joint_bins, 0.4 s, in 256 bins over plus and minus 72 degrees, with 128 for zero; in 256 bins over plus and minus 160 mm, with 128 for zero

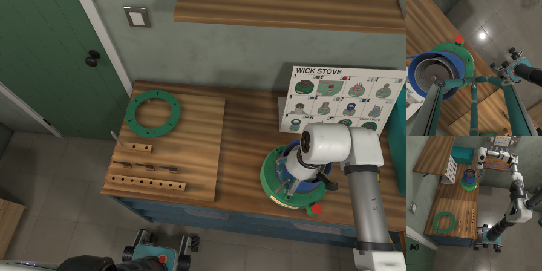R joints 81 96 -73 102 -88 97 77, 363 -525 1112, 0 0 -100, -33 94 0, 7, tips 0 -9 200, 9 5 199, -9 5 199. Torso joints 462. Base. Camera 109 -331 1893, 44 10 -89, 14 -99 -4

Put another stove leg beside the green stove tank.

129 130 125 126 127 126 130 0 128 128 128 128 128 128 128 128 128 128 128 128 128
